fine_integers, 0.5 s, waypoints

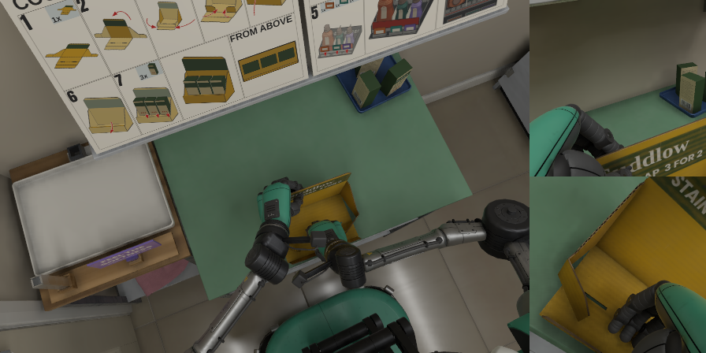R 383 -1 22, -16 1 -99, 98 -7 -16, 28, tips 14 26 124, 21 70 126, 3 69 125, -12 68 122, -28 70 109. L 498 8 163, 10 -54 -83, -97 13 -20, 0, tips 16 -42 123, 21 -53 126, 5 -51 124, -12 -49 121, -28 -50 109. Base. Camera 327 168 1134, 24 -11 -97, -42 -91 0
38267,-92,2228,-22090,-20588,1750,2849,1420,2560,12443,2117,6951,12558,346,6867,12518,-1224,6757,12178,-2774,6968,10923,49830,840,16270,17659,-21299,7264,0,1580,-4171,12341,2123,-5274,12559,455,-5144,12433,-1151,-4877,12094,-2784,-5014,10924,0,0,0

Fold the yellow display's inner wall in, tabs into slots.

40334,-251,5506,-24066,-22578,-2464,2618,1436,2082,12384,2120,7277,12551,427,7259,12505,-1223,7287,12175,-2772,7519,10914,50702,836,15480,17721,-21026,6388,0,1380,-7278,10644,1836,-2393,10867,441,-4479,12088,-1051,-4100,11669,-2778,-5010,10924,5,39,3
